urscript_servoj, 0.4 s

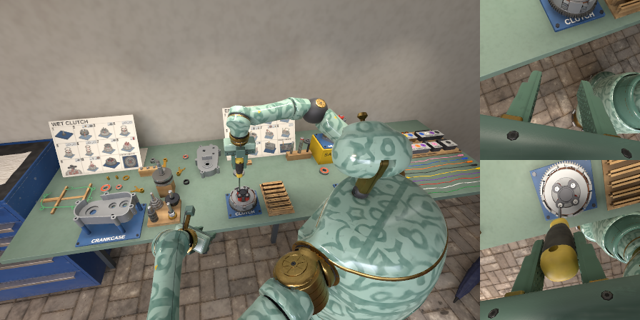R joints 125 2 -97 73 -101 112 -110, 485 34 281, 1 0 -100, -61 -79 -1, 32. L joints 67 89 -59 126 134 -66 -24, 403 274 174, 23 -63 -74, -94 -34 0, 42. Torso joints 303. Base. Camera 34 467 865, 54 -52 -67, -70 -71 -1
servoj([2.1737, 0.0427, -1.6990, 1.2762, -1.7596, 1.9553, -1.9132]) # right
rq_move(181) # right
servoj([1.1739, 1.5544, -1.0316, 2.1928, 2.3417, -1.1474, -0.4192]) # left
rq_move(157) # left
set_torso([0.303])
set_base([0.000, 0.000, 0.0000])

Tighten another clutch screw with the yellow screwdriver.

servoj([2.1250, 0.0498, -1.6991, 1.3073, -1.7880, 1.9236, -1.6182]) # right
rq_move(203) # right
servoj([1.1739, 1.5536, -1.0318, 2.1920, 2.3416, -1.1478, -0.4191]) # left
set_base([0.000, 0.000, 0.0004])
